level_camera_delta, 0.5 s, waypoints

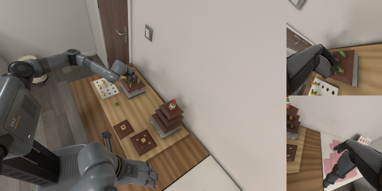R 6 570 104, 0 100 -1, 100 0 -6, 96, tips 17 -13 122, 29 106 123, 6 107 125, -18 107 121. L -53 704 715, 1 100 1, -35 1 -94, 5, tips 17 -34 123, 24 -56 125, 6 -55 124, -13 -41 60. Base. Camera 1664, 4 77 64, 100 -5 0

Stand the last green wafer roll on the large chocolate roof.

R500500500 L499511500502500498495t501495499i500505498m500502499r500500500 B500500500
